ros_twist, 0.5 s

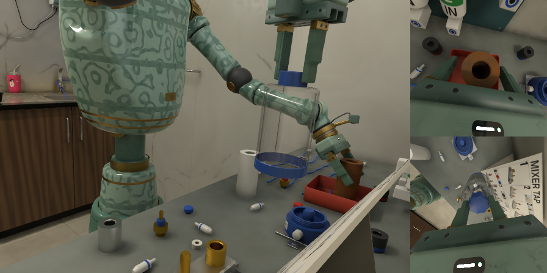R 526 -258 1146, -1 -1 -100, 85 -52 0, 44. L 663 121 888, 66 -20 -73, -29 -96 0, 95. Base. Camera 597 -728 1144, -40 89 -23, 90 43 8

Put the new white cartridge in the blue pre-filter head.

right_twist: {linear: {x: 0.000, y: 0.000, z: 0.000}, angular: {x: 0.00, y: 0.00, z: 0.00}}
right_gripper: {position: 0.035}
left_twist: {linear: {x: -0.120, y: 0.014, z: 0.107}, angular: {x: 0.00, y: 0.02, z: -0.03}}
left_gripper: {position: 0.095}
cmd_vel: {linear: {x: 0.000, y: 0.000}, angular: {z: 0.000}}
